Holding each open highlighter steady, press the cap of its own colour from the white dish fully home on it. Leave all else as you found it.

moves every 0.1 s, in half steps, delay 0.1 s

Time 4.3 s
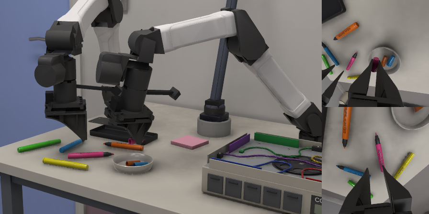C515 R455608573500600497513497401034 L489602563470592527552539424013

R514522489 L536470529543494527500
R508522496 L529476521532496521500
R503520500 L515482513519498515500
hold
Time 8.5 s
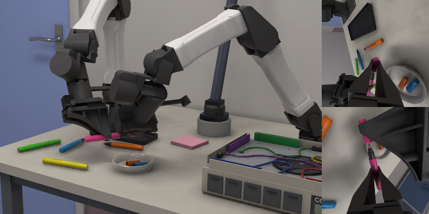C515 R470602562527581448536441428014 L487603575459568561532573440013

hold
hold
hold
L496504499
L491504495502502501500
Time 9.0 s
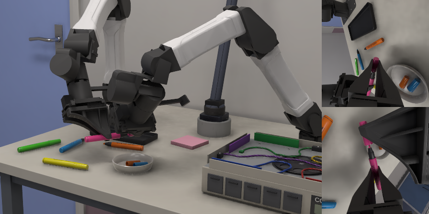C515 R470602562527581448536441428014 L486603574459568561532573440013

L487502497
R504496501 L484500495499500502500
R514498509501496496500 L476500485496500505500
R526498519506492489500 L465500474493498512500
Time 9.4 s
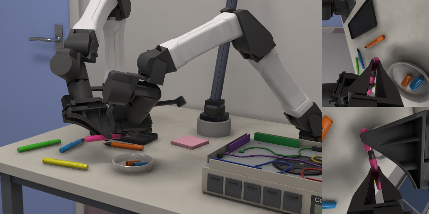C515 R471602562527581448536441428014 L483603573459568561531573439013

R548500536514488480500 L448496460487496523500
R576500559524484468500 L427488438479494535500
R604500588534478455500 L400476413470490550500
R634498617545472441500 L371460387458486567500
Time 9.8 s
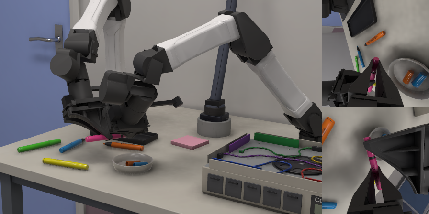C515 R472602563529581449536442427014 L481603571458568560531573439013

R657492643557466427500 L348442360447482584500
R674484663567462418500 L329426340440480596500
R676482667568462416500 L327424338439480597500
R675480668 L327422338
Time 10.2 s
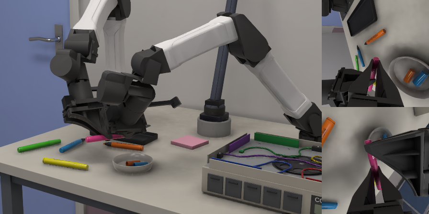C515 R473603564530581450536442427014 L479603570457569559531572438013

hold
R669484663566464419500 L332426345442480597500
R642490636554468433500 L358442371450484583500
R610498605542472449500 L389462399463488565500
R577500570526480465500 L423480430473492545500
R545500537514488480500 L458492460486496527500
R515498510502494494500 L487496484496498512500
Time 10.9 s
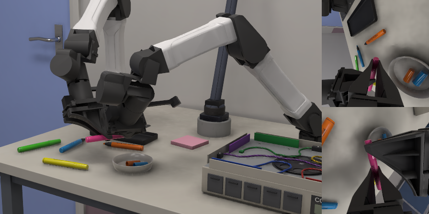C515 R471603563528581449536441427014 L480603571459568560532573439013

R489494488493500505500 L509500505504500498500
R472490474488506511500 L520500516509502489500
R464488468486508514500 L526500521511502486500
R481490479491502508500 L513500506505500494500
R496494492494498501500 L498502493502498501500
R499496494497498500500 L498504496502500501500
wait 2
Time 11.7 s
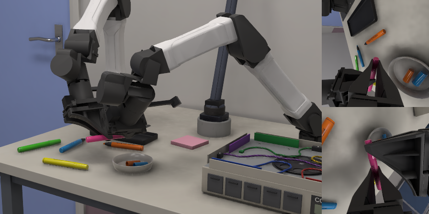C515 R470603562527581448536441428014 L481603572460568561531573439013

hold
L500500500500500500500
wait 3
L500500500
hold
L500500497
hold
L500500497500500500510
L501500498500500500505
R495498496499502502500 L502498494498500499500
R489502501509506502500 L512492482493498496500
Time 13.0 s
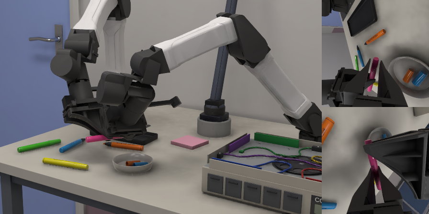C515 R470603562527581448536441428014 L481603571460568561532573439018

R481508508520514504500 L523488465482498490500
R472516516536522506500 L532496448464496481500
R463526529548526511500 L543510435447494473500
R459536531554528513500 L547518433440492469500
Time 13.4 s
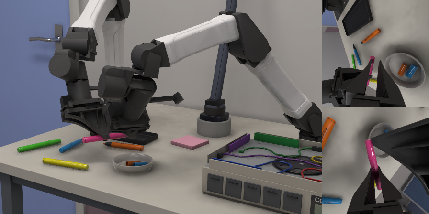C515 R466605564520590460529456415014 L485603565466581548538559429018

R460542530553528515500 L543520437440494469500
R464550525545524514500 L535518448445498473500
R469554522535518513500 L526514462452500479500
R481548513522512508500 L519510474463500485500
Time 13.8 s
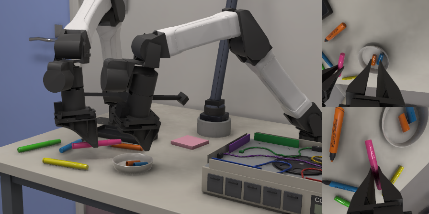C515 R460614570506599489516488402014 L493608553483598512549519415018

R489538504 L515508481473500488500
R497520500 L509504489
R500510500502500501500 L504500495495500496500
hold
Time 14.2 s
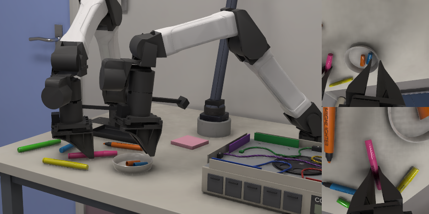C515 R458619571504600495513495401014 L496610550490599497550503413018

hold
R497508500502500501520
hold
hold
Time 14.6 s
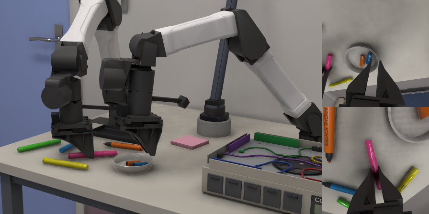C515 R458619571504600495513495401020 L496609550490599497549502413018

hold
R498502506 L500500500
R496482507502498501500 L499498502
R494458511502488501500 L495496503
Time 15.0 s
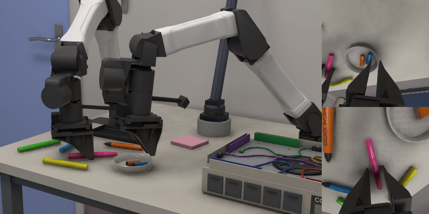C515 R458619571504600495513495401034 L496609550490599497549502413018

R482444522499468504500 L492494504
R468442536495448506500 L489496504
R462458549495438506500 L489500507
R461474554498434506500 L488504508
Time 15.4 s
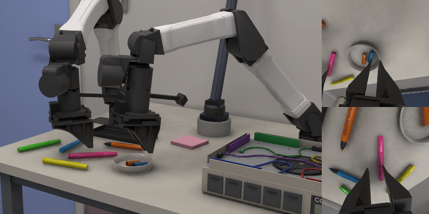C515 R455611575503600496532495405034 L494608551490599497549502413018

R463488555498432506500 L492510506
R463498555499434504500 L495516503
R466506555499438504500 L497516503
R471512546499448504500 L499516502
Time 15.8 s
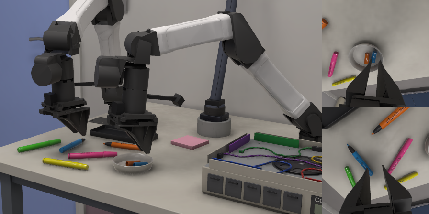C515 R448608585502600495571495430034 L492609552490599497549502413018

R479520535499462504500 L500516500
R486526520500478503500 L500516500
R494518511499490502500
R497508503
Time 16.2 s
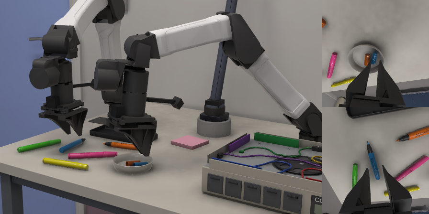C515 R443612593501600496588497453034 L492611552490599497549503413018

hold
hold
R495510503500500503500 L500516500497500497500
R496520505502500504500 L499526502
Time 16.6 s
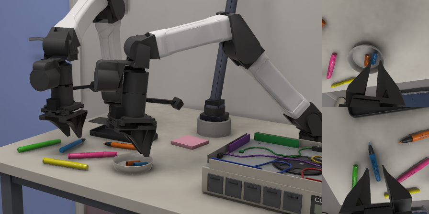C515 R443612593501600495588497453034 L492610552490599497549503413018

R497528503 L499536502497498497500
R497532503 L497538500
R499530502 L498534499
R499526502 L498528499
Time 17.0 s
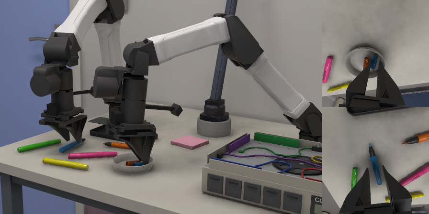C515 R443617593500600496588498453034 L492615552491599496550501413018

hold
hold
L500510500
R499504502
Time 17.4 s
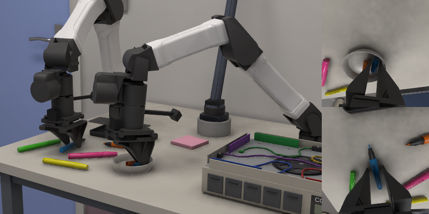C515 R443620593500600496588498453034 L491618552491599496550501413018

R499504502502500501473 L501510498498500499489
hold
R499504502
hold
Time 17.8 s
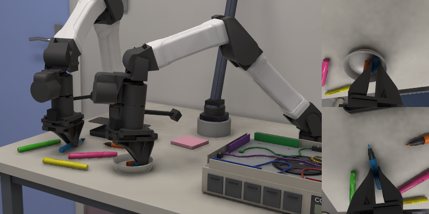C515 R443620593500600496588499453014 L491618552490599495550501413013

R500500500 L502506501
R504480493497504497500 L499486504502498501500
R511458480491510492500 L497464513506496505500
R528442453475518480500 L483442546519490518500
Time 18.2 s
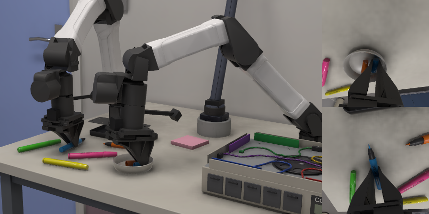C515 R443619593500600496588498452014 L491617552490599496551501414013

R544440430461528468500 L468430574533482532500
R552448414456532459500 L460436596545478539500
R554458412458530453500 L459454601551478539500
R554466415463526454500 L465474593550484533500
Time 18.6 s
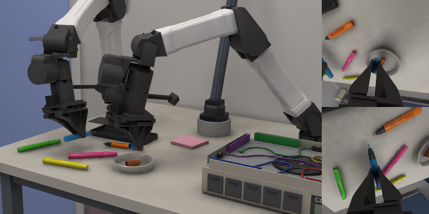C515 R451609581517595474576470442014 L486607565473595514557527422013

R554470425467520455500 L473488584547488528500
R546478450475514464500 L479492563536494519500
R537486471485508475500 L483490543525498513500
R523494488493504487500 L487488523514500509500
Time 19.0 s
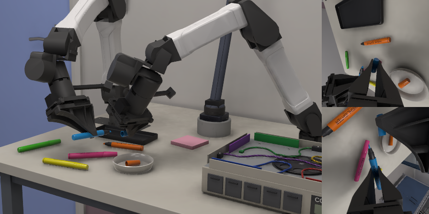C515 R462602567539577449552436443014 L480604581454579539555561442013

L495492509506500505500
R504498498
R504498498498498499500
hold
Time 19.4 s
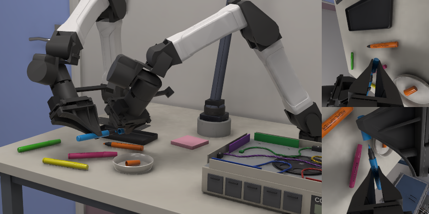C515 R464602566541575448549434444014 L479604583451576542553564445013

hold
L497494500499500502500
R501498498498500499500 L494492495
L490492490
L488494493
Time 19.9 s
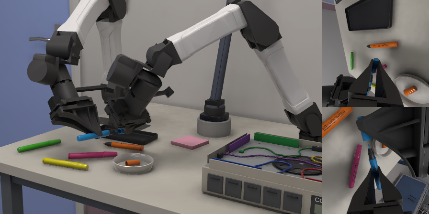C515 R464602566541575448549433444014 L478603582451577542553564445013

L488500490
L489504488
L489504486
R503498503 L482500480500498503500
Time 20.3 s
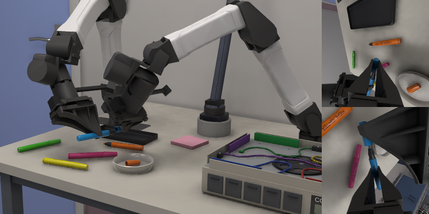C515 R464602565541575448549433444014 L477602581451576542553564445013

R512500510504498495500 L476496473496496507500
R525502523509496489500 L467492465491494514500
R539504544519494480500 L446480443484490523500
R561504571530490470500 L422466413475484534500
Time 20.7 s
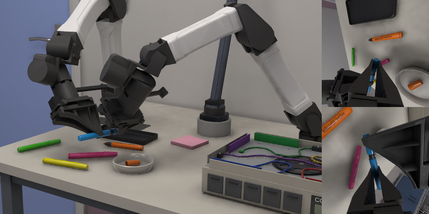C515 R465602566543574449549433444014 L474603578449576541553564445013

R587498596543488457500 L391448377464476548500
R618494627560484443500 L364426338451466563500
R646488653574482429500 L346404302441456578500
R664480670584482419500 L335384272434450588500
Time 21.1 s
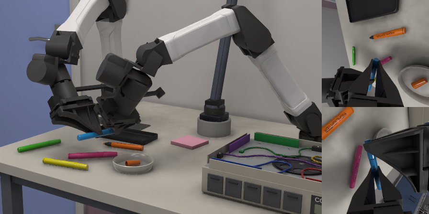C515 R465602567544575450548433443014 L471603576447575539552566446013

R667478675585482417500 L333382268431448591500
R664476672585482417500 L333380268
hold
R659476666583482421500 L338384278434450588500
R635488641568484432500 L360406314444458575500
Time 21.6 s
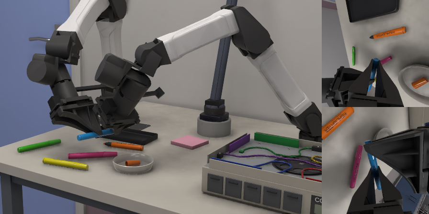C515 R465602567543574449548433443014 L471603576449576539552564444013

R608502611553486448500 L389434358458470558500
R580508573538490464500 L423460401471480541500
R551508536519494480500 L457480442484490523500
R521506506506498492500 L486492476495496509500
R494502488496502505500 L508500506505502497500
R479496478491504511500 L521504525510504490500
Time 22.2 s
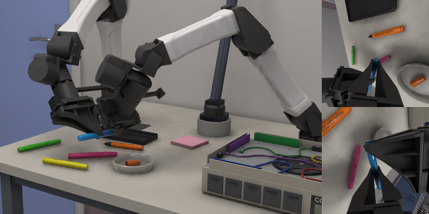C515 R465602565542574447549433444014 L473603576450576541552564444013

R470494470487504513500 L529504534514506486500
R484496482492502506500 L517502517509502492500
R499498494499498502500 L503496503503498500500
R500500497500498500500 L500496503502498501500
R497500497 L501496506
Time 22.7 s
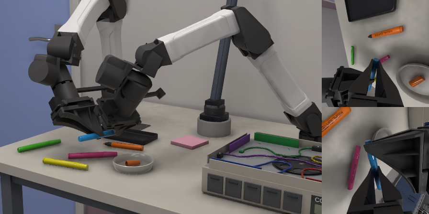C515 R465602565542574448549433444014 L473603576450576541553565445013

hold
hold
L500500500500500500500
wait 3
L500500500500500500510
L500500500500500500509
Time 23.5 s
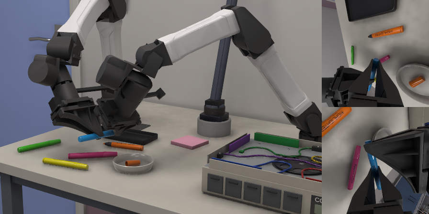C515 R464602565542574448549433444014 L473603576450576541553565445014

hold
hold
R493502505502500507500 L505494494498500499500
R480506525509496518500 L517482483493502496500
R462512549517490530500 L530476470480504489500
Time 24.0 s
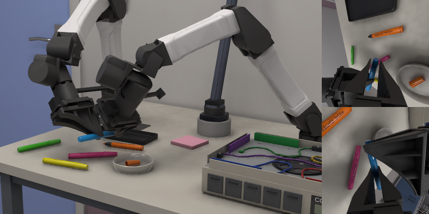C515 R464603565541575448550434444014 L473603576450576541553564444022

R448518566527484540500 L536482449464506481500
R436524575535478549500 L539494436452510474500
R434528575539472550500 L537510432448516468500
R437534570540470543500 L536528437454518465500
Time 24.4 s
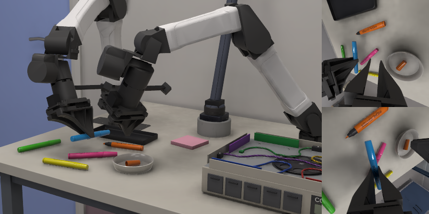C515 R454608579521593470573465441014 L481601566465591522557539428022

R444548568539470534500 L536542449459518464500
R460552555533474527500 L531546466468516469500
R478550534520484516500 L521542478478514479500
R492540516509492508500 L510534488488508490500
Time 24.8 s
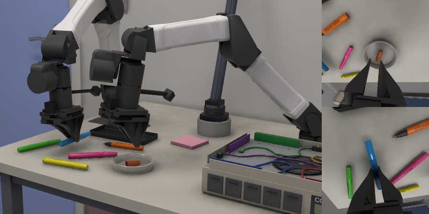C515 R443617591502600495587496451014 L487608557487599500553507415022

R498524509
L501510498
hold
hold
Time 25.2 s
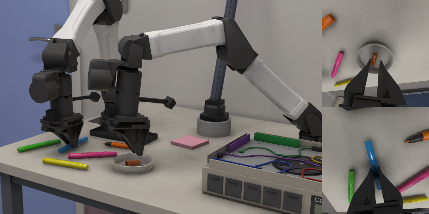C515 R443620592500600496588498452014 L488611556489599497551503414022

L500512503498502496500
R499512504 L499522504497502495500
L497532503
L496534499
L497532497498500499500
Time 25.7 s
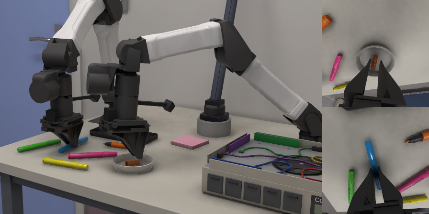C515 R443620592500600496588498452014 L487614556491600496551501414022

L497528503
L501520498
hold
hold
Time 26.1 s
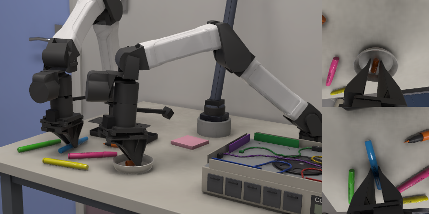C515 R443620592500600496588498453014 L487618556491600496551501414022

R499512504503498500520 L502510501500500497485
hold
R496512505
hold
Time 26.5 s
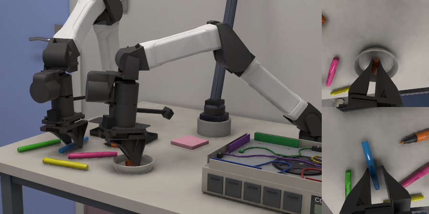C515 R444619591504600495588495453034 L487618556491600496551501414013

R487508510 L501508498
R492488509506496508500 L502498501
R501466508505486507500 L503482503498498499500
R515450504501466506500 L507466504500492503500
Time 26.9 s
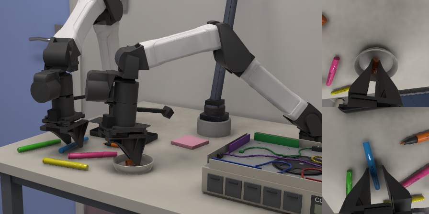C515 R445618592503600497589496454034 L487617556491600496551501414013

R528448497498446506500 L515450507501486508500
R539460496498436506500 L520438516502480517500
R542472499498434506500 L526434521504474521500
R541482500499434504500 L531444522505470522500
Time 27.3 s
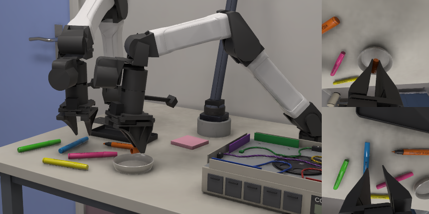C515 R453609592501600497600498494034 L491607558484599496562507422013

R542488499500432503500 L534456522507468523500
R543494501500432503500 L539464524509466523500
R543496504500432503500 L541464526511466524500
R541498507500432503500 L539462524513466526500
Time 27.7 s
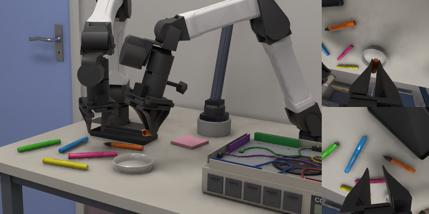C515 R462608591502600497592499539034 L498599563469595496575522438013

R543500504497432503500 L539460524514466527500
R543504504497432503500 L538464523514468524500
R543506501497434503500 L536470522514472521500
R537510499499440504500 L533478519513476519500
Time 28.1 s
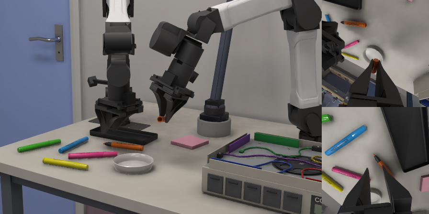C515 R471609592503600497564500577034 L505592568454589495581540458013

R534514497497448503500 L530484517513480516500
R525520497499460502500 L523486513510484513500
R516524500499474502500 L515490510507490511500
R507518501499486502500 L509492505505494507500
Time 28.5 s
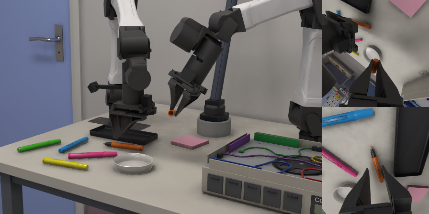C515 R476612592503600497542501591034 L509589570448585496582549469013

R503510500
L502498501
hold
R500504500
R503510500
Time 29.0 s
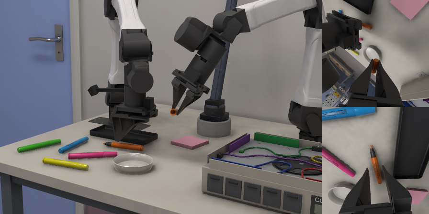C515 R477613592503600497539502592034 L510589571447584496581550471013

R506516499500498500500
R506524499
R502526501
R499524502499500502500
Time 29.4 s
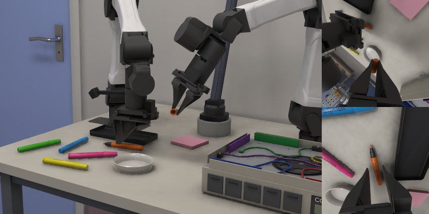C515 R478616591503600497538502592034 L510589571447584496581550471013

R499520502
R500512500
hold
hold
